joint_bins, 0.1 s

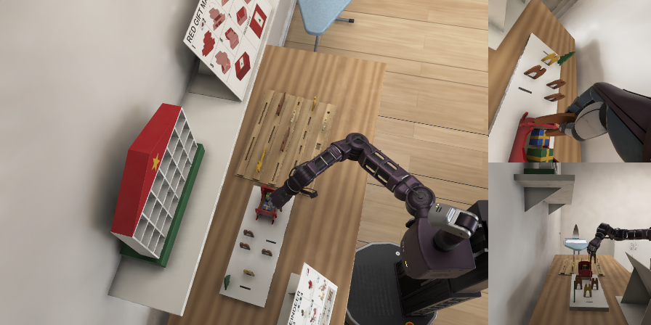R joints 76 57 -63 100 73 -69 -7, 562 -226 205, 17 -20 -96, 74 68 -1, 1, tips 12 32 105, 17 47 105, 4 46 105, -10 58 103, -23 59 92. Torso joints 655. Base. Camera 577 332 1794, 7 -42 -90, -100 1 -8

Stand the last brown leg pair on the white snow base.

130 114 124 114 140 132 102 0 128 128 128 128 128 128 128 128 128 128 128 128 128 128 128 129 128 128 128
